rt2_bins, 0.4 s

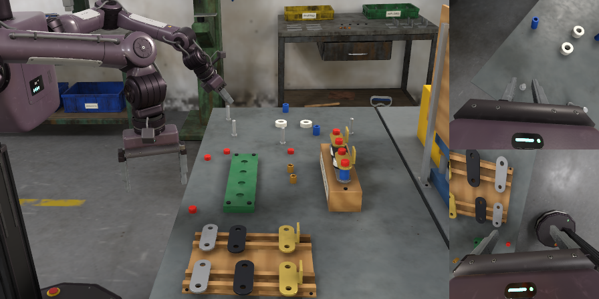R 503 -295 180, 0 0 -100, -95 -31 0, 110. L 574 533 87, 50 29 -82, 50 -87 0, 32. Base. Camera 770 -1226 684, -11 90 -41, 99 10 -4

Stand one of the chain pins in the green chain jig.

0 128 128 128 128 128 128 0 130 129 105 128 131 128 181 128 128 128
